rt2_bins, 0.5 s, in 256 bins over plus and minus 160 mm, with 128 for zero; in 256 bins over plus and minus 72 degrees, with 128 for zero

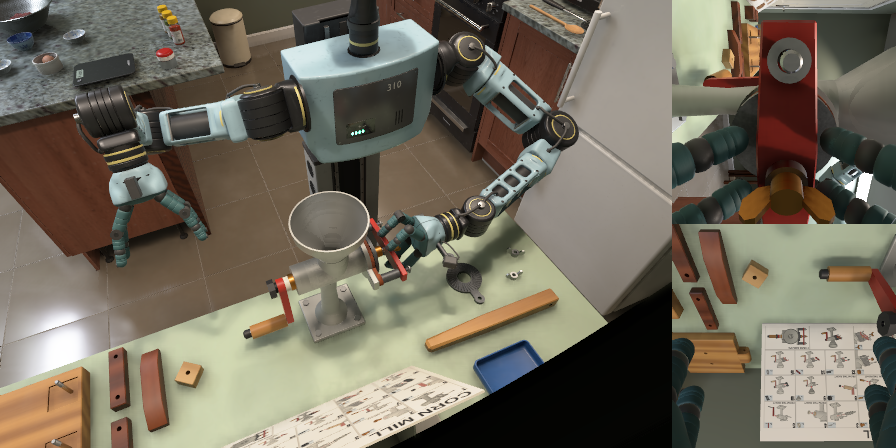R 300 -490 292, 50 0 -87, 0 100 0, 112, tips 19 -66 131, 19 66 131, -19 66 131, -19 -66 131. L 385 -122 168, -1 -100 0, 0 0 100, 38, tips 19 27 112, 19 -27 112, -19 -27 112, -19 27 111. Base. Camera 828 -358 832, -62 21 -76, 38 92 -5

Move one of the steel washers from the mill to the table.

0 128 128 128 128 128 128 0 128 128 128 128 128 128 128 128 128 128 128 128 135 168 130 128 152 128 179 128 126 127 128 129 127 128 130 127 128 126 127 128 128 128
